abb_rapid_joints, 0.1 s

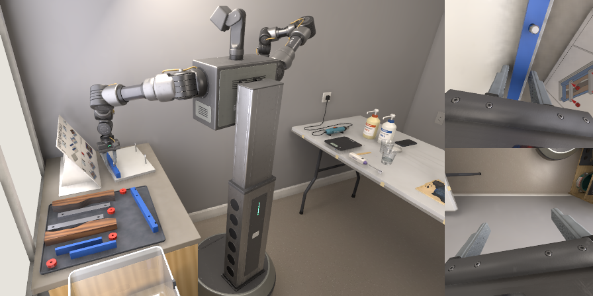R joints -11 122 9 121 -70 24 132, 364 -505 406, 0 0 -100, 0 100 0, 110. L joints 75 44 -115 67 -54 3 111, 535 456 46, 0 0 -100, 10 100 0, 36. Torso joints 868. Base. Camera -939 873 869, 69 -57 -45, -62 -78 4
T_ROB_R: MoveAbsJ [-11.3,121.6,9.4,121.4,-69.7,24.1,131.7], vmax, fine, tool0;
T_ROB_R: g_MoveTo 110.0;
T_ROB_L: MoveAbsJ [75.3,44.0,-114.5,67.2,-53.9,2.9,111.0], vmax, fine, tool0;
T_ROB_L: g_MoveTo 36.4;
Set_torso [868.3];
Set_base [0.0,0.0,0.0];

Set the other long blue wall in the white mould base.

T_ROB_L: MoveAbsJ [76.1,44.6,-114.3,68.6,-54.7,2.5,111.5], vmax, fine, tool0;
Set_base [0.1,0.0,0.0];
